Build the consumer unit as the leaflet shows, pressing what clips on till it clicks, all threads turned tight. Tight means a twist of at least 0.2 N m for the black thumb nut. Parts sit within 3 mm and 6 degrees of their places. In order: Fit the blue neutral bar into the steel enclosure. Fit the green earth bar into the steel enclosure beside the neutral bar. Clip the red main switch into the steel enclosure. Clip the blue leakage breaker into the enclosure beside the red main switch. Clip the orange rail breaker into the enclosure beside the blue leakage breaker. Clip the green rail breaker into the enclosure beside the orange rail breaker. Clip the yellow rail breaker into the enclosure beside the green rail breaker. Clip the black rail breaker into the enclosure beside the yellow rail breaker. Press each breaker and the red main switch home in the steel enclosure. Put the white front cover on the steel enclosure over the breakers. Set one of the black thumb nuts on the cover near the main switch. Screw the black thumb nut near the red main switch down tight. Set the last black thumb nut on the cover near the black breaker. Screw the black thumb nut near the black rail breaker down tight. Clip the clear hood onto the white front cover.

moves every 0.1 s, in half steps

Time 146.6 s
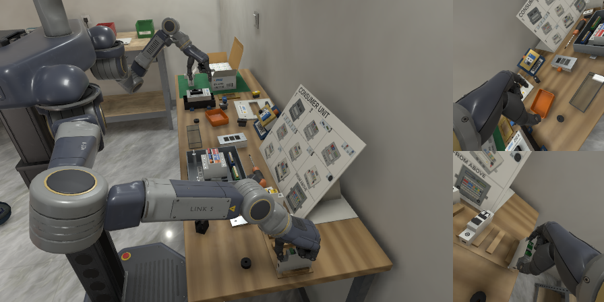C534 R536646358501600500598499517039t515509625i515582625m507544574r490541566l479539560e444569320 L468608553500600500403500526049t515497624i515409626m506456574r490460566l479461560e389609557

Ri500495500
hold
Rt500499500i501495500
Ri501495500
hold
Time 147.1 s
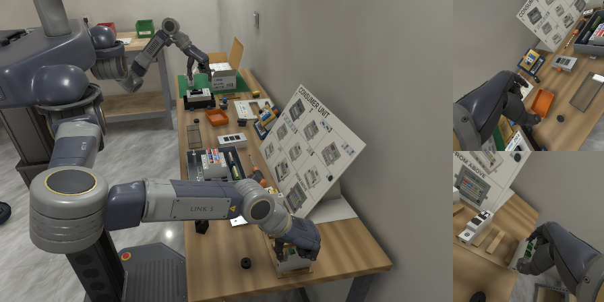C534 R536646358501600500599499517038t515508625i515579625m507544574r490541566l479539560e444569320 L468608553500600500403500526049t515497624i515409626m506456574r490460566l479461560e389609557

Ri500495500
Ri500495500
Ri500495500
Ri500494500
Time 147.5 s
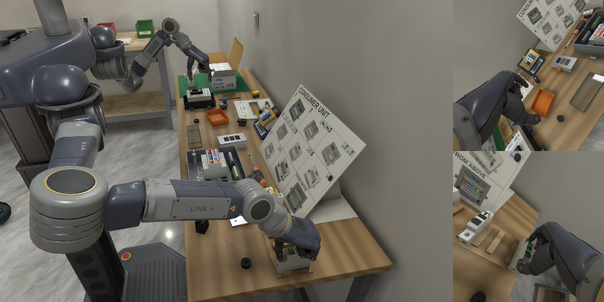C534 R536646358501600500599499517037t515508625i515575626m507544574r490541566l479539560e444568320 L468608553500600500403500526049t515497624i515409626m506456574r490460566l479461560e389609557

Ri500494500
Ri500494500
Ri500493500
Rt500505500i501494499
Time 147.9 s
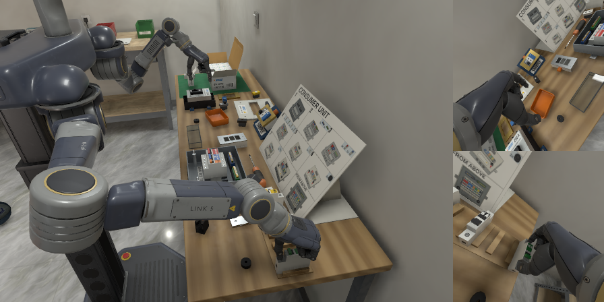C534 R536646358501600500598499517034t515508625i514570626m507544574r490541566l479539560e444568320 L468608553500600500403500526049t515497624i515409626m506456574r490460566l479461560e389609557

Rt501513499i502488497m500500498r500500498l500500498
Rt501521497i503482494m500500497r500500497l501500497
Rt501523497i503479494m500500497r500500497
Rt501523496i503479493m500500497r500500497l501501497
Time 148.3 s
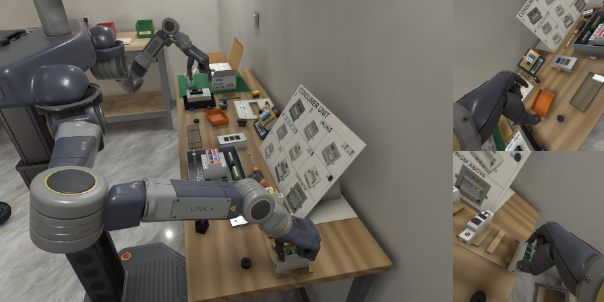C534 R536646358500600500599500517028t515513624i515567625m507544571r490540563l479539557e444568320 L468608553500600500403500526049t515497624i515409626m506456574r490460566l479461560e389609557

Ri503478493m500500497r500500497
Ri503479493m500500497r500500497l500500498
Rm500500497r500500497l500500498
R499498498
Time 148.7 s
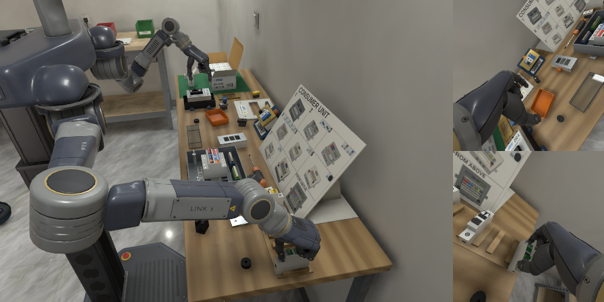C534 R536646358500600500599500517028t515513624i515567625m507544567r490540560l479540554e444568320 L468608553500600500403500526049t515497624i515409626m506456574r490460566l479461560e389609557

R499478498m500500497r500501497l500501498e501482502
R499452498e494468500
R497422500m500500497l500501498e489460499
R495404504m500501498r499501499e489450502
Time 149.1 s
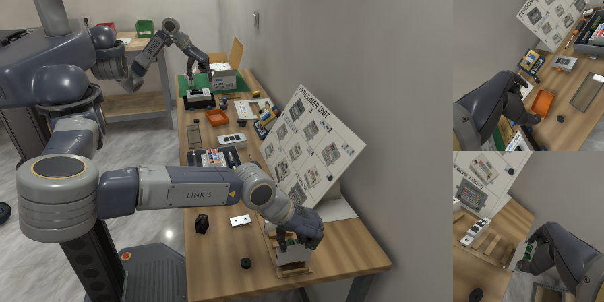C534 R536634357500600500599500517028t515513624i515567625m507544564r490541557l478541551e442563320 L468608553500600500403500526049t515497624i515409626m506456574r490460566l479461560e389609557

R487404519e488446505
R477416538e486464502
R463444561e493488501
R453470580e499504498
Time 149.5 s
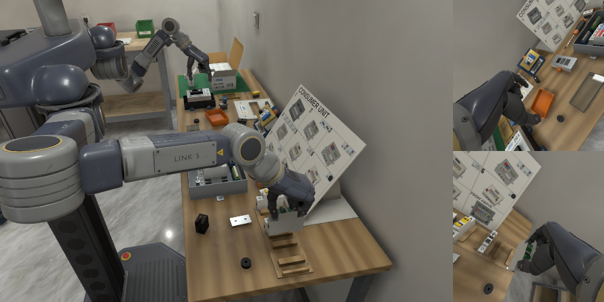C534 R530619368500600500599500517028t515513624i515567625m507545563r490542556l478541551e439555320 L468608553500600500403500526049t515497624i515409626m506456574r490460566l479461560e389609557

R448486590e512502505
R446496594e521506506
R445498595e532516510
R445498595500502500500e540504516
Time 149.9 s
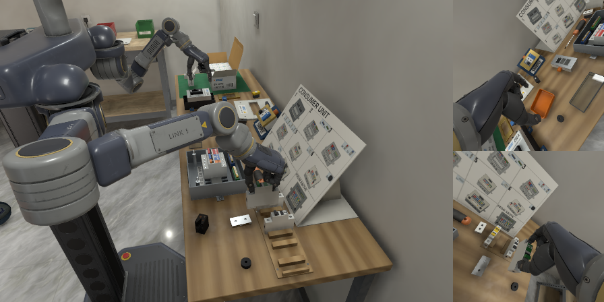C534 R519618388500600500599500517028t515513624i515567625m507545563r490542556l478541551e443556321 L468608553500600500403500526049t515497624i515409626m506456574r490460566l479461560e389609557

R443500594e551496525
R445500595e562520526
R445498595e572524535
R445500592e578506551
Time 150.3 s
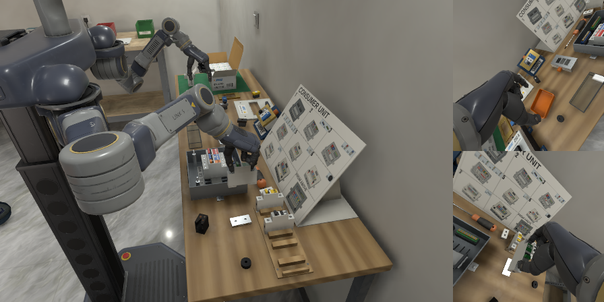C534 R507618409501600500599499516028t515513624i515567625m507545563r490542556l478541551e456559328 L468608553500600500403500526049t515497624i515409626m506456574r490460566l479461560e389609557

R445498592e582496564
R445498595501502502500e585492580
R445500595e583490597
R445504592e577492608
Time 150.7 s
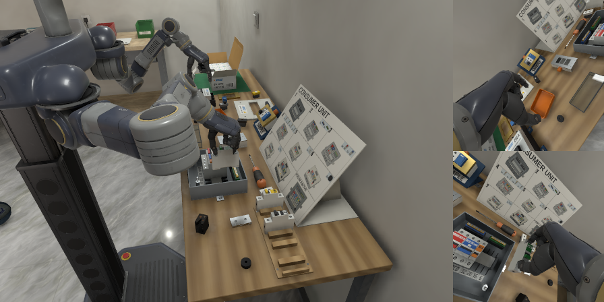C534 R495618430500600500599500515028t515513624i515567625m507545563r490542556l478541551e474557345 L468608553500600500403500526049t515497624i515409626m506456574r490460566l479461560e389609557

R450520583
R456540569
R470564544
R484576521e521542543
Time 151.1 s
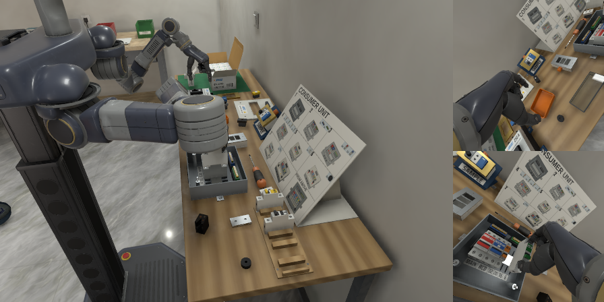C534 R487629444500600500599500515028t515513624i515567625m507545563r490542556l478541551e486562365 L468608554500600500403500526049t515497624i515409626m506456574r490460566l479461560e388609557

R494568505e510532523
R499548498
R497524497
R497506497
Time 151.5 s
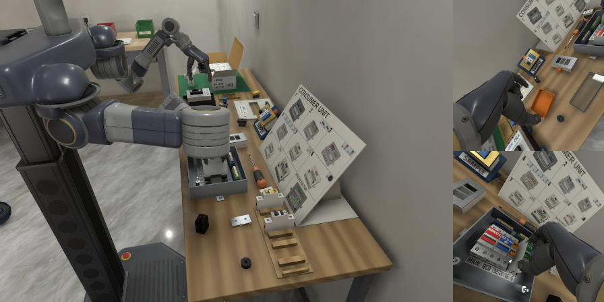C534 R487638444500600500599500515028t515513624i515567625m507545563r490542556l478541551e487568368 L468608553500600500403500526049t515497624i515409626m506456574r490460566l479461560e388609557

R499500498
hold
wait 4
R499498496
hold
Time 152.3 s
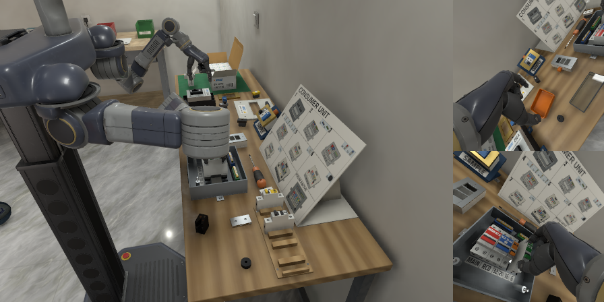C534 R487638444500600500599500515028t515513624i515567625m507545563r490542556l478541551e487568368 L468608553500600500403500526049t515497624i515409626m506456574r490460566l479461560e388609557

hold
R497498497
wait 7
R500506503500502497500
R500512506
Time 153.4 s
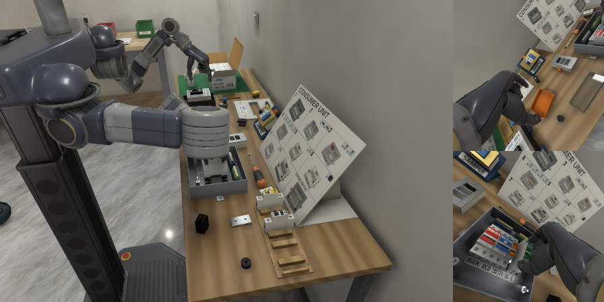C534 R487639444501600500599499515028t515513624i515567625m507545563r490542556l478541551e488568369 L468608553500600500403500526049t515497624i515409626m506456574r490460566l479461560e388609557

R498514507
R498516504
R498518501
R497518500
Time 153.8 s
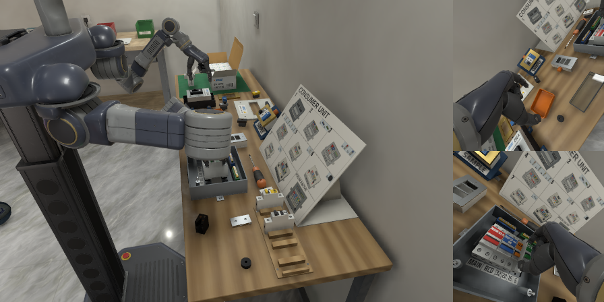C534 R487643446501600500599499515028t515513624i515567625m507545563r490542556l478541551e488571371 L468608553500600500403500526049t515497624i515409626m506456574r490460566l479461560e388609557

R497516500
R499512498
R499508498
R497506497e501496502
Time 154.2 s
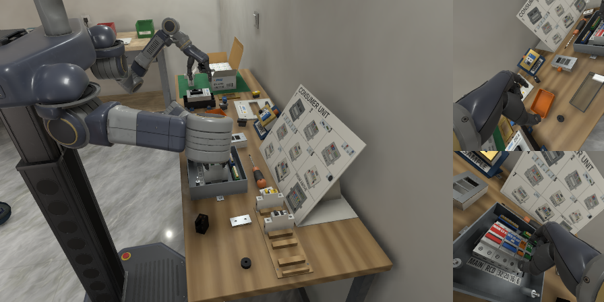C534 R487646446501600500599499515028t515513624i515567625m507545563r490542556l478541551e488574372 L468608553500600500403500526049t515497624i515409626m506456574r490460566l479461560e388609557

hold
R499500498
hold
hold
R497506497
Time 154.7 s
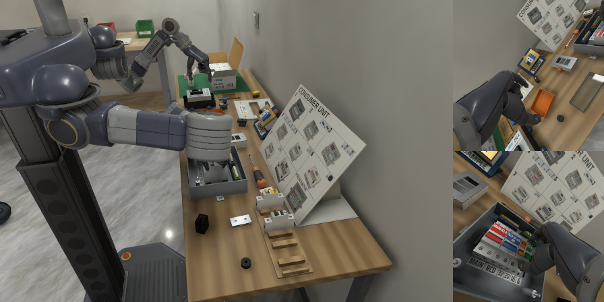C534 R487646446501600500599499515028t515513624i515567625m507545563r490542556l478541551e488573372 L468608553500600500403500526049t515497624i515409626m506456574r490460566l479461560e389609557

R497514497
R497520497
R499526496
R499530496
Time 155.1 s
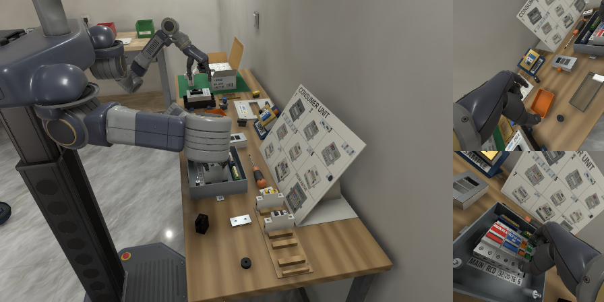C534 R487647446501600501599499515028t514512624i515566625m507545563r490542556l478541551e488573372 L468608553500600500403500526049t515497624i515409626m506456574r490460566l479461560e389609557

R497536497
hold
R496536495
hold
hold
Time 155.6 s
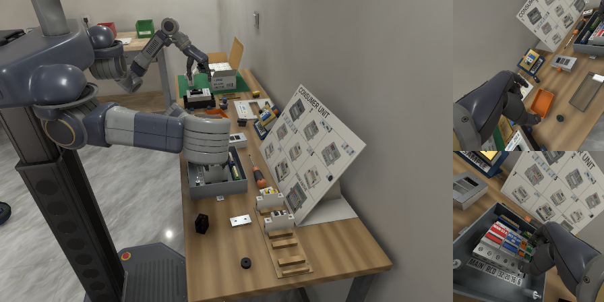C534 R488647446501600501599499514029t514511624i515565624m507545563r490542556l478541551e488574371 L468608553500600500403500526049t515497624i515409626m506456574r490460566l479461560e389609557

R496524495
R496512495
R495502497
R495494497e502488506
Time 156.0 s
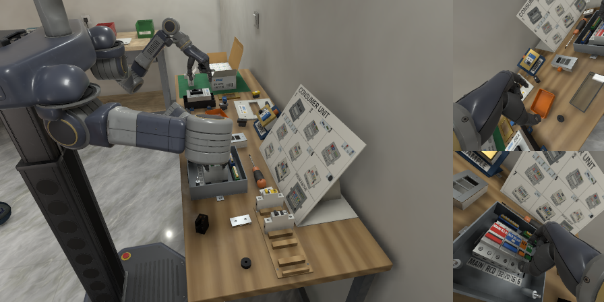C534 R487647446500600500599500514029t514512624i515566625m507545563r490542556l478541551e488574371 L468608554500600500403500526049t515497624i515409626m506456574r490460566l479461560e389609557

R495492497e501490504
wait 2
R499494498
Rt501516498i502483495r500501499
Rt500505500i501494499r500501500
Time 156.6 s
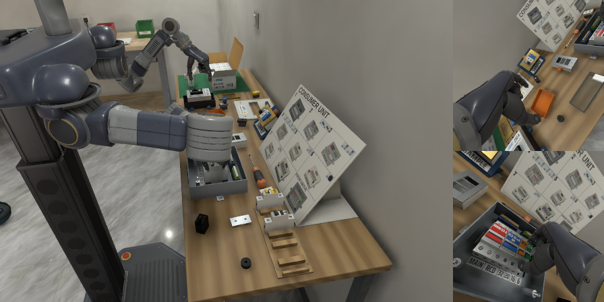C534 R487647446501600500599499515028t515513624i515567625m507545563r490542556l478541551e488573372 L468608553500600500403500526049t515497624i515409626m506456574r490460566l479461560e388609557

Rt500499500i500501500r500499500
Rt500498500i500502500r500499500
Rt500498500i500503500
R497500497t500497500i500504500
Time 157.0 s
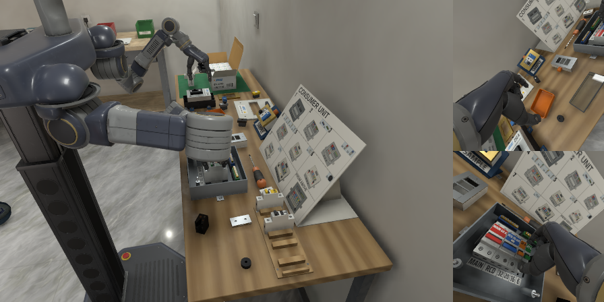C534 R487646446501600500599499515032t514510624i515570625m507545563r490541556l478541551e488573372 L468608553500600500403500526049t515497624i515409626m506456574r490460566l479461560e388609557

Rt500495500i500512500m500499505r500499502l500499504
Rt500499500i500511500m500499506r500499506l500499503
Rt500503500i500508500m500500506r500499505l501498506
Rm499500506l500500503
